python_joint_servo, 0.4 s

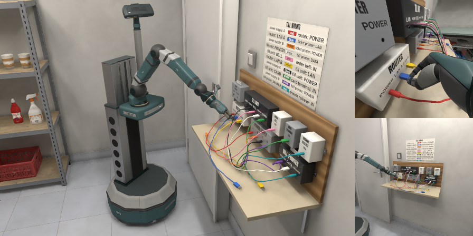R joints 3 30 97 -1 56, 752 4 967, 47 48 -74, 72 -70 0, 0, tips 15 38 123, 16 55 124, 7 44 70. Torso joints 539. Base. Camera 1377 -1410 1664, -53 74 -41, 82 56 -3
arm.servo_j([0.047, 0.526, 1.699, -0.022, 0.978])
arm.gripper.move(0.000)
arm.move_thumb(0.015, 0.038, 0.123)
arm.move_index(0.016, 0.055, 0.124)
arm.move_middle(0.007, 0.044, 0.070)
torso.move(0.539)
base.move(0.000, 0.000, 0.000)

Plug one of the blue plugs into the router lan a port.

arm.servo_j([0.038, 0.539, 1.677, -0.012, 0.977])
arm.move_thumb(0.017, 0.052, 0.118)
arm.move_index(0.019, 0.041, 0.119)
arm.move_middle(0.007, 0.044, 0.067)
